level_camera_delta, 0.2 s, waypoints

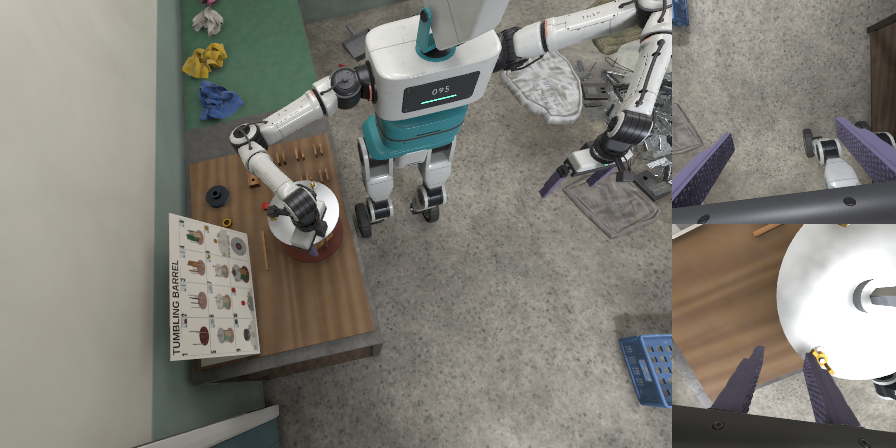R -146 949 354, 1 100 1, 34 -1 94, 50. L 574 923 489, 0 100 0, -98 0 -21, 128. Base. Camera 1163, -9 91 40, 100 10 0

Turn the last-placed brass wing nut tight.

R481501509500500500499 L500500500
